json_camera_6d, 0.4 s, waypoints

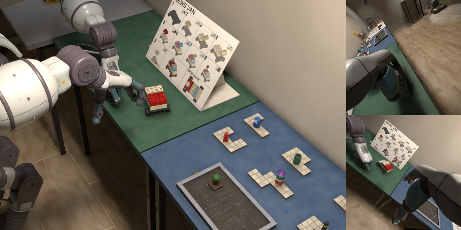R -166 -20 1290, -2 74 67, 75 -44 49, 119, tips 21 -14 152, 30 130 154, 6 130 155. L -230 -60 1686, -2 73 68, -46 -61 64, 13, tips 24 -34 133, 26 -80 135, 8 -54 85. Camera 1103, 2 -74 -67
{"right": {"position": [-0.166, -0.020, 1.290], "rotation": [-0.659, -0.515, 0.548, 0.752, -0.435, 0.495], "gripper": 0.119, "thumb": [0.021, -0.014, 0.152], "index": [0.030, 0.130, 0.154], "middle": [0.006, 0.130, 0.155]}, "left": {"position": [-0.230, -0.060, 1.686], "rotation": [-0.887, 0.304, -0.349, -0.462, -0.612, 0.641], "gripper": 0.013, "thumb": [0.024, -0.034, 0.133], "index": [0.026, -0.080, 0.135], "middle": [0.008, -0.054, 0.085]}}

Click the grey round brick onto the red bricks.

{"right": {"position": [-0.166, -0.020, 1.290], "rotation": [-0.658, -0.515, 0.548, 0.752, -0.435, 0.495], "gripper": 0.119, "thumb": [0.021, -0.014, 0.152], "index": [0.030, 0.130, 0.154], "middle": [0.006, 0.130, 0.155]}, "left": {"position": [-0.218, -0.082, 1.661], "rotation": [-0.888, 0.300, -0.347, -0.459, -0.614, 0.642], "gripper": 0.000, "thumb": [0.026, -0.050, 0.127], "index": [0.029, -0.061, 0.127], "middle": [0.008, -0.055, 0.080]}}
